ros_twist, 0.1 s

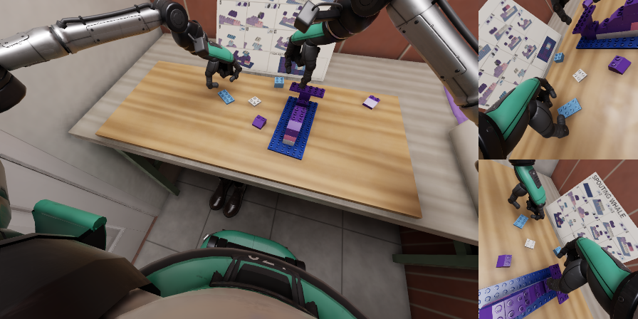R 565 -9 135, 0 0 -100, 79 61 0, 33, tips 15 14 125, 15 80 125, 6 43 74, -10 40 66, -21 39 60. L 582 201 63, -4 4 -100, -73 68 6, 25, tips 17 -19 106, 16 -75 108, 7 -44 74, -10 -40 66, -21 -39 60. Base. Camera 142 20 419, 46 16 -87, 25 -97 -4

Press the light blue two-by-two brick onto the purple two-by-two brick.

right_twist: {linear: {x: 0.205, y: 0.072, z: -0.028}, angular: {x: 0.01, y: -0.03, z: -0.75}}
right_gripper: {position: 0.033}
right_thumb: {thumb_x: 0.000, thumb_y: 0.000, thumb_z: 0.000}
right_index: {index_x: 0.000, index_y: 0.000, index_z: 0.000}
right_middle: {middle_x: 0.000, middle_y: 0.000, middle_z: 0.000}
right_ring: {ring_x: 0.000, ring_y: 0.000, ring_z: 0.000}
right_little: {little_x: 0.000, little_y: 0.000, little_z: 0.000}
left_twist: {linear: {x: 0.000, y: 0.000, z: 0.000}, angular: {x: 0.00, y: 0.00, z: 0.00}}
left_gripper: {position: 0.025}
left_thumb: {thumb_x: 0.000, thumb_y: 0.000, thumb_z: 0.000}
left_index: {index_x: 0.000, index_y: 0.000, index_z: 0.000}
left_middle: {middle_x: 0.000, middle_y: 0.000, middle_z: 0.000}
left_ring: {ring_x: 0.000, ring_y: 0.000, ring_z: 0.000}
left_little: {little_x: 0.000, little_y: 0.000, little_z: 0.000}
cmd_vel: {linear: {x: 0.000, y: 0.000}, angular: {z: 0.00}}
